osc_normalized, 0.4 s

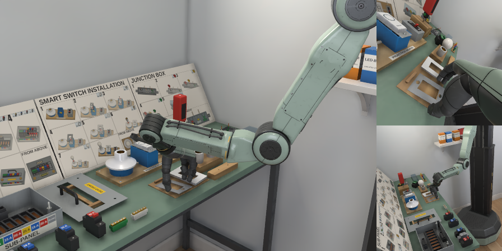R 535 -159 839, -3 0 -100, -50 -86 1, 73, tips 20 10 149, 31 102 150, 8 102 150, -13 48 80. Base. Camera 292 1089 1518, 16 -92 -35, -98 -17 2

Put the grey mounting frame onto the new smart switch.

[-0.006, 0.004, -0.099, 0.000, 0.000, 0.000, -0.27, 0.000, 0.000, 0.000, 0.000, 0.000, 0.000, 0.000, 0.000, 0.000, 0.000, 0.000, 0.000, 0.000, 0.000, 0.000]
